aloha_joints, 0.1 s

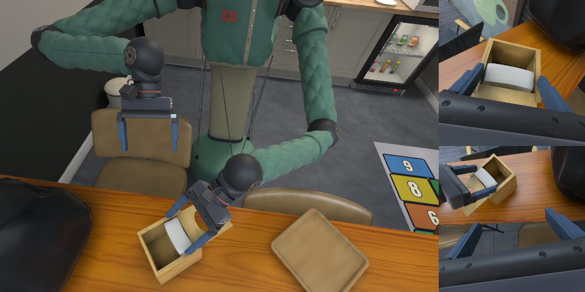R joints 72 48 -64 117 -125 85 53, 813 -180 215, 58 10 -81, 16 -99 0, 110. L joints 53 17 -45 86 -128 60 -5, 969 -74 104, 52 -62 -59, -76 -64 0, 93. Torso joints 755. Camera 1163 4 669, -64 -2 -77, -12 99 7
[0.917, 0.289, -0.780, 1.510, -2.241, 1.041, -0.080, 0.84, 1.265, 0.832, -1.122, 2.037, -2.186, 1.477, 0.928, 1.00, 0.755]

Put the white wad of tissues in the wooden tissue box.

[0.918, 0.288, -0.780, 1.507, -2.240, 1.041, -0.082, 0.95, 1.265, 0.832, -1.122, 2.037, -2.186, 1.478, 0.929, 1.00, 0.755]
